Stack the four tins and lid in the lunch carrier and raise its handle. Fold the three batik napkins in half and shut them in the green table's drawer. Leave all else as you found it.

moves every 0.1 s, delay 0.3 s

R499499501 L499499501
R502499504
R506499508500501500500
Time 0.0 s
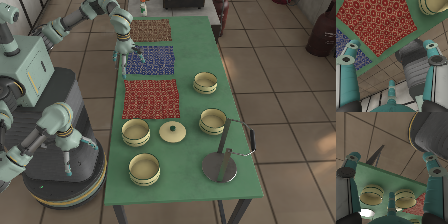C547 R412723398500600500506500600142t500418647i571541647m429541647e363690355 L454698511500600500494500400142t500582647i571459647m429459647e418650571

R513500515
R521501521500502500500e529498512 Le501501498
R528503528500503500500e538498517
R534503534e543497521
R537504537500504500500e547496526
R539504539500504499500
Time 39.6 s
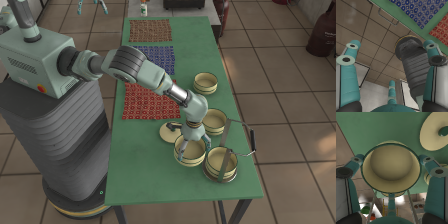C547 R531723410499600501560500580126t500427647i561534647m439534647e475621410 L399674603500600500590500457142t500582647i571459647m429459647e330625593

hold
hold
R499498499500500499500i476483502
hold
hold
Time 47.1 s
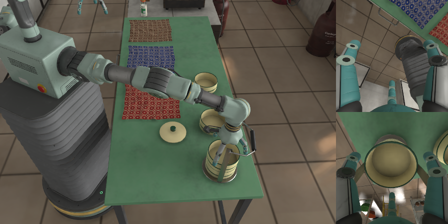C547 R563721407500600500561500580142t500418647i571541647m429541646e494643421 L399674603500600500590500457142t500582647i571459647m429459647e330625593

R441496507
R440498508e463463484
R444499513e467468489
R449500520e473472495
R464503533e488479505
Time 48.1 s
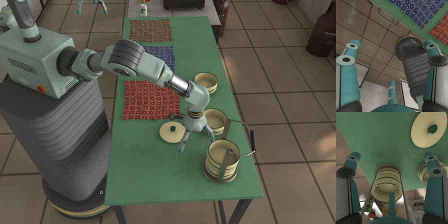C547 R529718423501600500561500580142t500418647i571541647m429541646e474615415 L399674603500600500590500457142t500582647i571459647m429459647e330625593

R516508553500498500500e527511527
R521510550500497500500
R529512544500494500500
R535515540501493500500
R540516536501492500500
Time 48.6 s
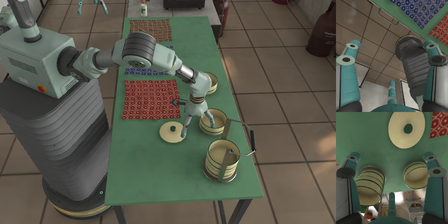C547 R535721445500600499559500580142t500418647i571541647m429541646e484617425 L399674603500600500590500457142t500582647i571459647m429459647e330625593

R542515534501492500500
R541514530500492500500
R537512527500493499500
R529510521500494499500
R521507516500496499500
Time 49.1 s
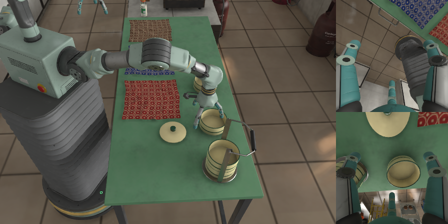C547 R549727459499600500552501586142t500418647i571541647m429541646e497631435 L399674603500600500590500457142t500582647i571459647m429459647e330625593

R512504509501497499500
hold
hold
hold
R498498499500500500500
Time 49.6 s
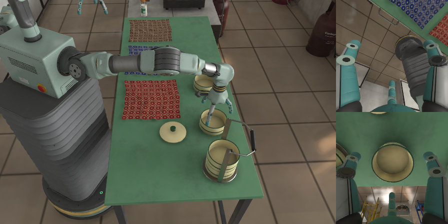C547 R560732467499600500545500589142t500418647i571541647m429541646e502641441 L399674603500600500590500457142t500582647i571459647m429459647e330625593

hold
hold
hold
R498500500
R498503500
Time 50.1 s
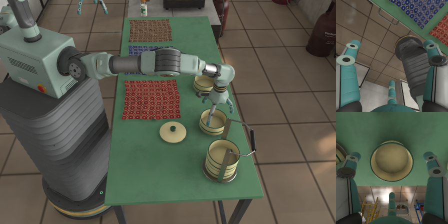C547 R560732467499600500545500589142t500418647i571541647m429541646e502641441 L399674603500600500590500457142t500582647i571459647m429459647e330625593

R498509500
R499513499
R499518498
R499520498
R499520499
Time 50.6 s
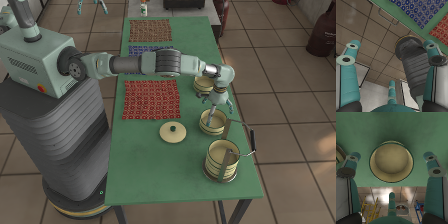C547 R560735467499600500545500589142t500418647i571541647m429541646e503643441 L399674603500600500590500457142t500582647i571459647m429459647e330625593

R498518499
R498514499
R498510499
R498505499
hold
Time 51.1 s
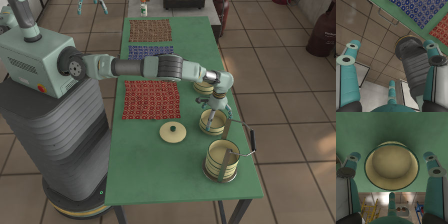C547 R560743467499600500545500589142t500418647i571541647m429541646e504649442 L399674603500600500590500457142t500582647i571459647m429459647e330625593

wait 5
R498497499
hold
hold
Rt500509500i492496500m508496500
Rt500512500i489494500m511494500
Rt500511500m510494500
Rt500508500i493496499m504498500
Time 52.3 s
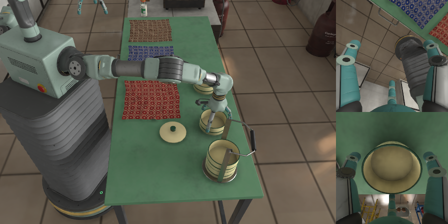C547 R560744467499600500545500589142t500418647i571540647m430541646e504650442 L399674603500600500590500457142t500582647i571459647m429459647e330625593

Rt500500502i496498502m505497502
Rt500507503i486492503m516490503
Rt500515504i476486504m526484503
Rt500518502i475486502m526485502
hold
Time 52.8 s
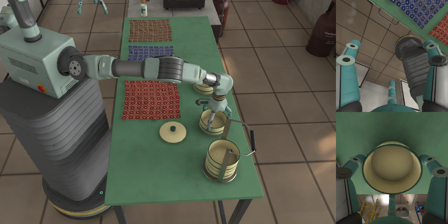C547 R561744467499600500545500589128t500427648i562535647m438536647e504650442 L399674603500600500590500457142t500582647i571459647m429459647e330625593

Rt500517502i476487502
hold
Rm525485502
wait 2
R497492499
R497485499
R496474498
R493466496
R484462491500501499500
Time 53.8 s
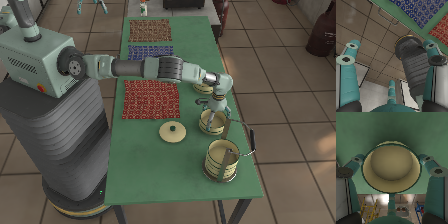C547 R560743467499600500545500589126t500428648i561535648m439535647e504649441 L399674603500600500590500457142t500582647i571459647m429459647e330625593

R475462485500503499500
R466466478500504500500
R462469474500505500500
R460472472500505500500e474462478
R460472472499505500500
